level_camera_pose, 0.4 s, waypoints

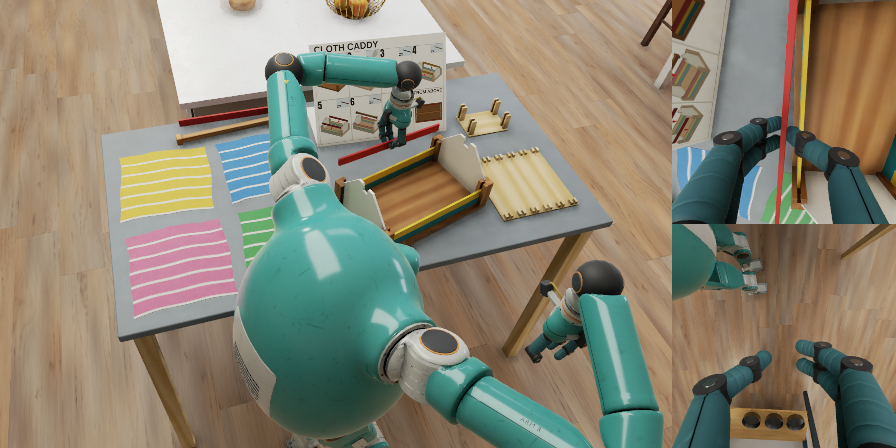R 442 972 507, -1 100 0, 92 1 40, 26, tips 0 -22 146, 12 21 146, -12 21 147. L 204 1088 1199, -5 100 7, 50 9 -86, 0, tips 0 9 145, 12 -8 147, -12 -8 146. Base. Camera 2090, 4 77 64, 100 -5 0
R611743377499600500592501540026t500500500i500500500m500500500 L551772550495600507550509414000t500500500i500500500m500500500 B500500500

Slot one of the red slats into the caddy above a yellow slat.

L553775544494600506554508416000t500478487i500519490m500518491
